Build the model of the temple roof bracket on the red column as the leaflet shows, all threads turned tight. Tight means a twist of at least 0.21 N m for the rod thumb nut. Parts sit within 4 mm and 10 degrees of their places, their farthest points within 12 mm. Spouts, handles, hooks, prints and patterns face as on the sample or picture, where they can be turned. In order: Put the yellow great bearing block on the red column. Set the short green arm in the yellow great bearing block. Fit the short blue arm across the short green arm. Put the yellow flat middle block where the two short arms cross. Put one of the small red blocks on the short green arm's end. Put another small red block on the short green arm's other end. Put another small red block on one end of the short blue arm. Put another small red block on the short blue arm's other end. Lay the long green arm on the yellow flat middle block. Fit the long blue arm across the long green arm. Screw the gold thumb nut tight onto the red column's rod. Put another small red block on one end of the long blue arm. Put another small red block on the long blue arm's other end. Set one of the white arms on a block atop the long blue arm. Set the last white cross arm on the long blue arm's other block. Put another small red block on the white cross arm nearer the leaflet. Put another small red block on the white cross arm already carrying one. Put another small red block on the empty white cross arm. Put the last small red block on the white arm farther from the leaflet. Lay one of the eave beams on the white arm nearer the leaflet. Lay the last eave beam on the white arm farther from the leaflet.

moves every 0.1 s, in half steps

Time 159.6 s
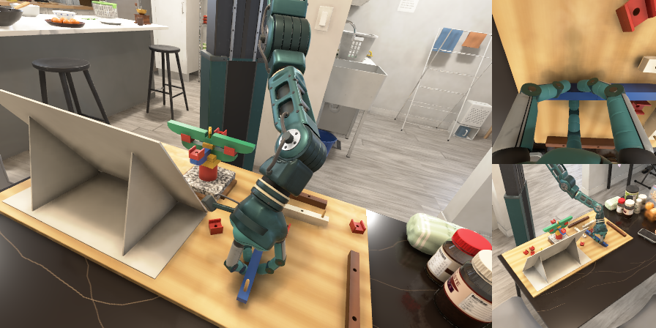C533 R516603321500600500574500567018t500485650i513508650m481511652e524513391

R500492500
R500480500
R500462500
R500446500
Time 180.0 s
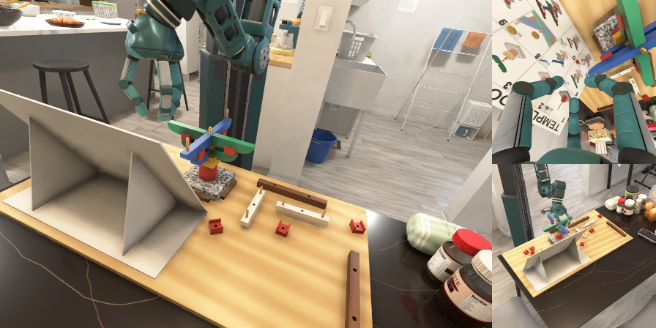C533 R462548365504598480600497503040t500472652i525514652m475514652e506526424

B452502462
B443502455
R497498506 B436503451
B432503447
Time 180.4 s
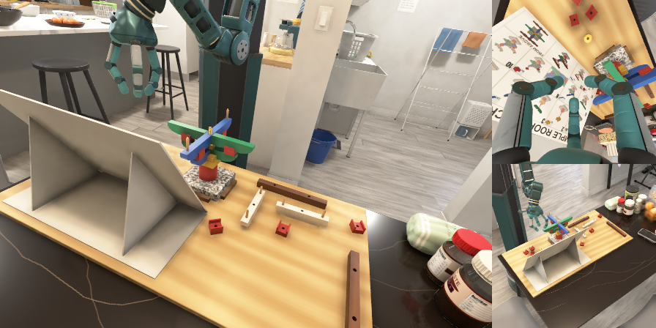C533 R440547395501598479599496489040t500472652i525514652m475514652e494526446

B432503446
B434503449
B437503451
B443503456
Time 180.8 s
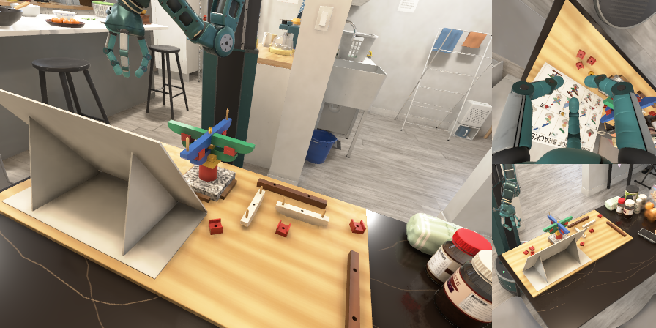C533 R422547431498598479597496475040t500472652i525514652m475514652e481526474

B453502464
B464501473
B476501483
R503502491 B489501491
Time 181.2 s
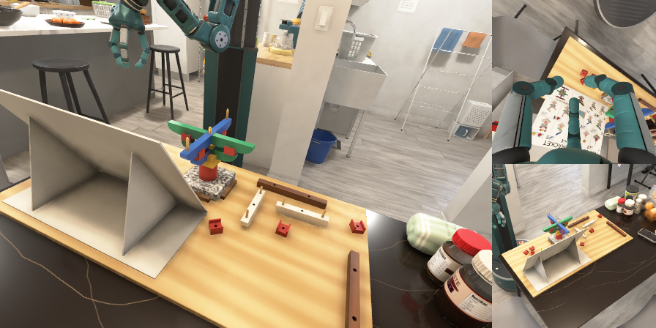C533 R415547451497598479595496468040t500472652i525514652m475514652e476526491

R502502491
hold
hold
hold
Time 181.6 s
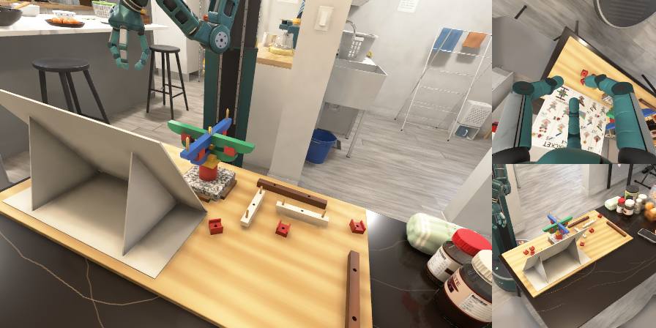C533 R415548449497598480595497468040t500472652i525514652m475514652e476526491

hold
hold
hold
hold
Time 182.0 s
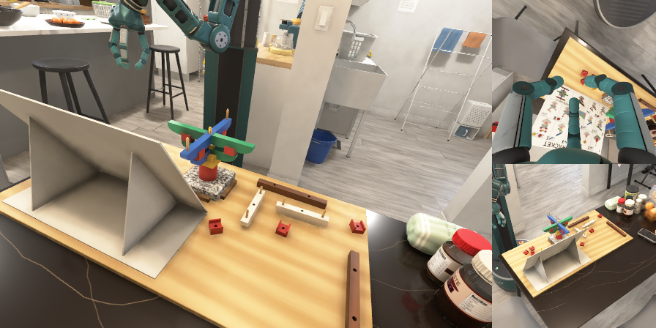C533 R415547450497598479595496468040t500472652i525514652m475514652e476526491

R503510475502494500500 B500500500
R505522452502486502500
R510536425504476501500
R515546408504472501500
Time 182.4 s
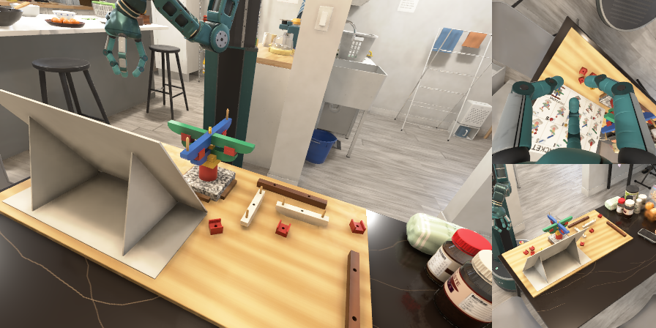C533 R416553439499598482598497479040t500472652i525514652m475514652e476525488

R522556394504470501500
R528562391504468501500
R535568396506466499500
R542570400506466499500
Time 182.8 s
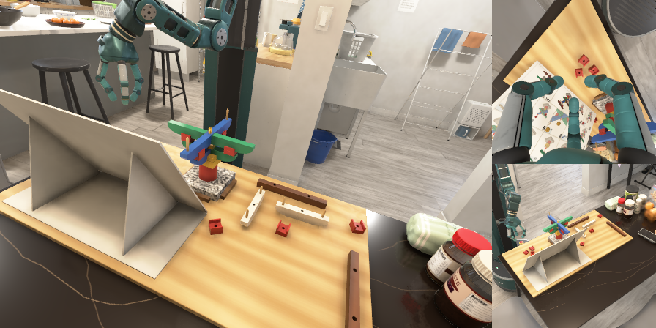C533 R423566418503599487600498502040t500472652i525514652m475514652e475523480

R552576409504468497500
R559580417504468497500
R569584434505468495500
R574582449505468495500
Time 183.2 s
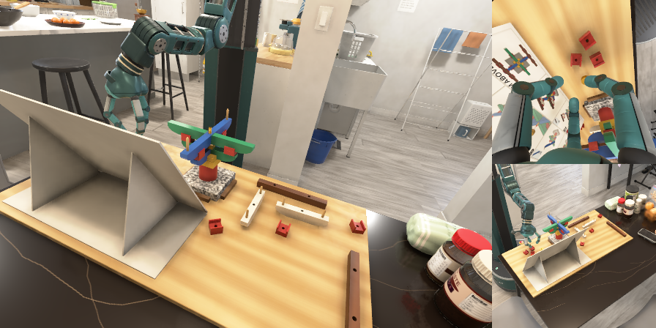C533 R435582402508599492597494524040t500472652i525514652m475514652e476520471

R572574470503472495500
R564562484502478498500
R548544495502484498500
R535530499500488498500
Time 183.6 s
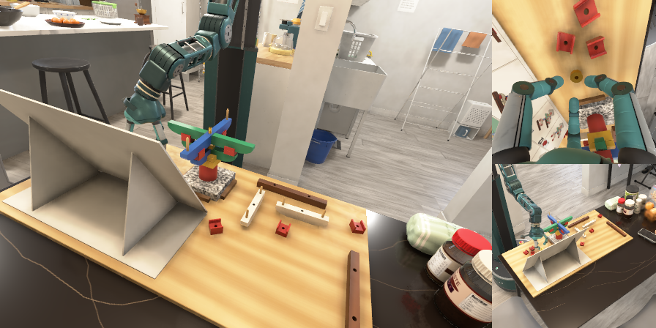C533 R447593399511599496592492538040t500472652i525514652m475514652e479519468

R518514501500494498500
R506506501
hold
R498500500
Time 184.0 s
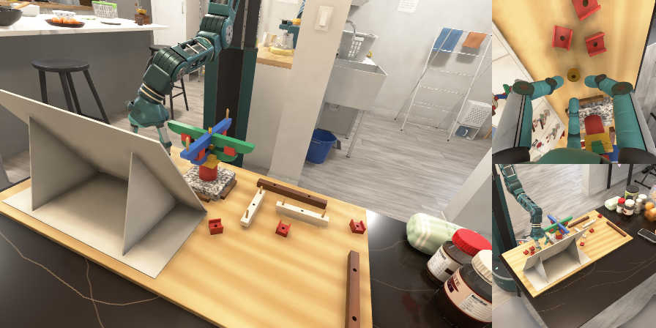C533 R449595399511599496591491539040t500472652i525514652m475514652e480519468

hold
hold
R500500500502514500500
R500504500502528500500
R500516500502536500500
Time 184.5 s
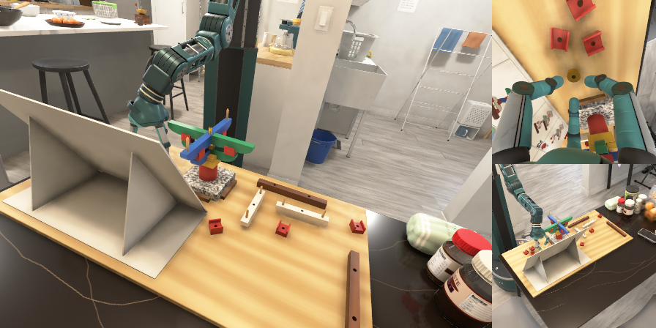C533 R449595399511599495595491531040t500472652i525514652m475514652e480519467

R498530502504534499500
R500534500504524497500
R500532500
R500526500
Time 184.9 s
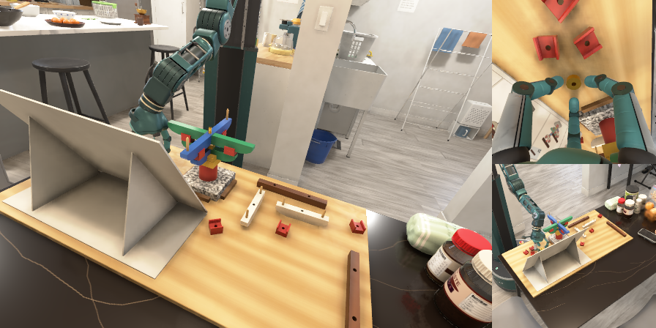C533 R449601399512599495598489514040t500472652i525514652m475514652e479515462

R500520500
R500514500
R500510500
hold
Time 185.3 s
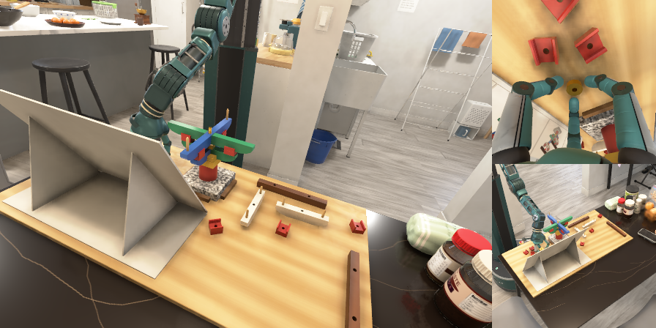C533 R448605399512599495598489514040t500472652i525514652m475514652e478514459

hold
hold
Rt500504501i495497500m505497500
Rt500510501i490494500m510494500
R502504502500500500500t500506500i495497500m505497500
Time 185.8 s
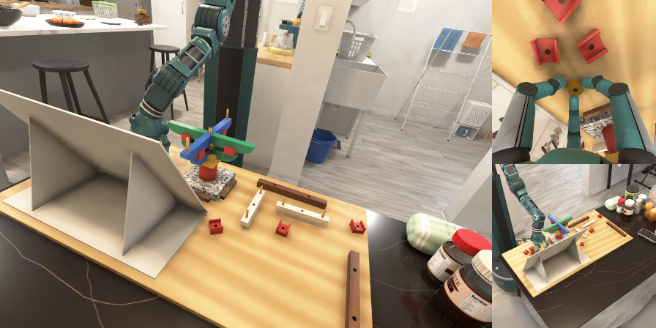C533 R448605399511599495598490514028t500478653i519511653m481511653e478514459

Rt500505498i494497498m506497498
Rt500506496i491495495m509495495
Rt500510495i487493493m513493493
Rt500508496
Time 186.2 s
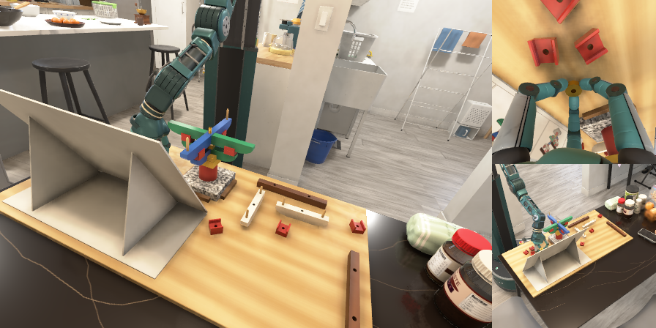C533 R448605399511599495598490514022t500480651i516510651m483510651e478514459

R500500500
Ri490494495
hold
Rm511494495
R500494500e500496500
R500480500e500482500
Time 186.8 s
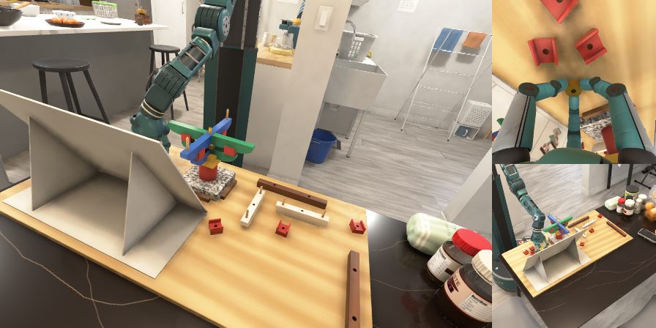C533 R448604399511599495598489514022t500480651i516510651m483510651e478514459

R500464500e500466500
R500456500e500456500
R500458502e500454498
R500468500e500466498
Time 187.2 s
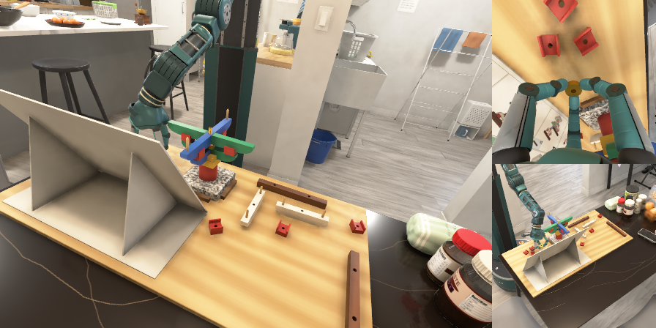C533 R448596399511599495598489514022t500480651i516510651m483510651e478506459

Re500484498
hold
hold
hold
hold
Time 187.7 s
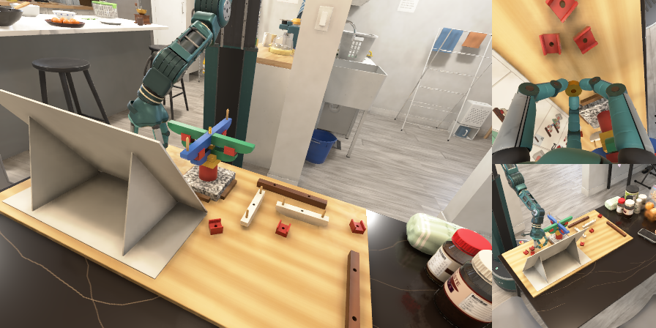C533 R448595399511599495598489514022t500480651i516509651m483510651e478504459

R500484502
R500468502
R500450502
R500434500
